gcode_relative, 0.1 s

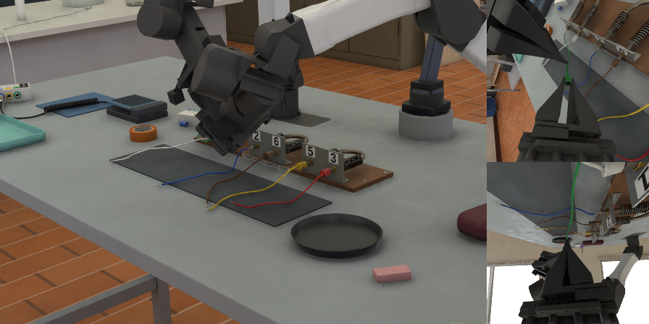R 378 -174 905, 13 71 -69, -99 10 -9, 0. L 401 -123 923, -22 -78 -58, -33 62 -71, 11. Camera 1302 758 1293, -68 -65 -33, -68 73 -4

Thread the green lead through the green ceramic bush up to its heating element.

T2 G91 G1 X1.0 Y3.6 Z2.9 A0.0 B0.0 C0.0 S8.3
